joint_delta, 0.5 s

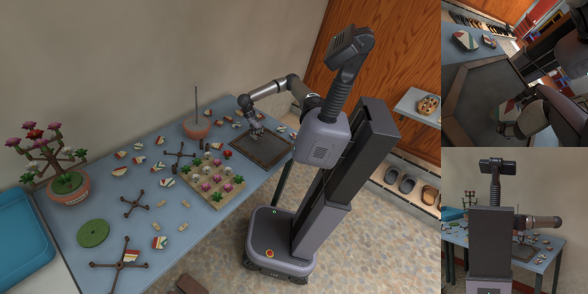R joints 82 74 87 119 -64 -94 -111, 304 -204 54, 1 0 -100, -91 41 -1, 30, tips 13 11 104, 12 70 105, 5 38 53, -9 36 47. Torso joints 724. Base. Camera 282 779 867, 15 -70 -69, -97 -26 5

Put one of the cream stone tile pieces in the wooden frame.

R497498497497496504496485t501515497i501486498m500500500r500500500 B500500500
